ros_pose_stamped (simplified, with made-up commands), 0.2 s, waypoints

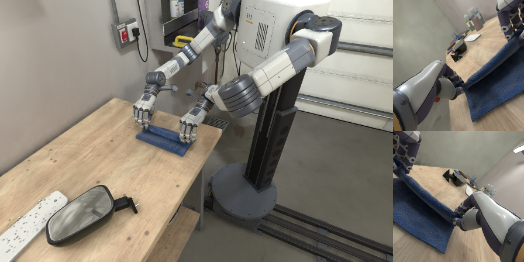R 583 -101 59, 31 28 -91, 62 67 41, 2, tips 15 35 125, 22 52 126, 4 51 126, -13 47 122, -27 48 109. L 474 53 59, 36 20 -91, -84 -36 -41, 2, tips 15 -35 125, 21 -52 126, 5 -51 126, -12 -47 122, -28 -49 110. Base. Camera 756 673 671, -37 -67 -64, -88 48 0
right_pose: {position: {x: 0.5833, y: -0.1015, z: 0.0587}, orientation: {x: 0.358, y: 0.909, z: 0.190, w: 0.093}}
right_gripper: {position: 0.0019}
right_thumb: {thumb_x: 0.0154, thumb_y: 0.0347, thumb_z: 0.1248}
right_index: {index_x: 0.0217, index_y: 0.0519, index_z: 0.1260}
right_middle: {middle_x: 0.0044, middle_y: 0.0513, middle_z: 0.1259}
right_ring: {ring_x: -0.0125, ring_y: 0.0468, ring_z: 0.1219}
right_little: {little_x: -0.0272, little_y: 0.0485, little_z: 0.1093}
left_pose: {position: {x: 0.4736, y: 0.0534, z: 0.0585}, orientation: {x: -0.819, y: 0.533, z: -0.101, w: 0.187}}
left_gripper: {position: 0.0018}
left_thumb: {thumb_x: 0.0150, thumb_y: -0.0348, thumb_z: 0.1248}
left_index: {index_x: 0.0209, index_y: -0.0525, index_z: 0.1262}
left_middle: {middle_x: 0.0045, middle_y: -0.0509, middle_z: 0.1264}
left_ring: {ring_x: -0.0125, ring_y: -0.0472, ring_z: 0.1220}
left_little: {little_x: -0.0281, little_y: -0.0490, little_z: 0.1095}
base: {forward: 0.0000, left: 0.0000, turn_left: 0.000}

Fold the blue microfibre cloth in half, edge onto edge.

right_pose: {position: {x: 0.5755, y: -0.1061, z: 0.0420}, orientation: {x: 0.355, y: 0.904, z: 0.212, w: 0.107}}
right_gripper: {position: 0.0000}
right_thumb: {thumb_x: 0.0161, thumb_y: 0.0475, thumb_z: 0.1204}
right_index: {index_x: 0.0203, index_y: 0.0421, index_z: 0.1223}
right_middle: {middle_x: 0.0046, middle_y: 0.0472, middle_z: 0.1239}
right_ring: {ring_x: -0.0125, ring_y: 0.0475, ring_z: 0.1211}
right_little: {little_x: -0.0275, little_y: 0.0490, little_z: 0.1093}
left_pose: {position: {x: 0.4658, y: 0.0482, z: 0.0419}, orientation: {x: -0.816, y: 0.527, z: -0.109, w: 0.213}}
left_gripper: {position: 0.0000}
left_thumb: {thumb_x: 0.0160, thumb_y: -0.0487, thumb_z: 0.1210}
left_index: {index_x: 0.0200, index_y: -0.0415, index_z: 0.1220}
left_middle: {middle_x: 0.0045, middle_y: -0.0451, middle_z: 0.1236}
left_ring: {ring_x: -0.0125, ring_y: -0.0475, ring_z: 0.1220}
left_little: {little_x: -0.0280, little_y: -0.0490, little_z: 0.1095}
base: {forward: -0.0001, left: 0.0000, turn_left: 0.000}
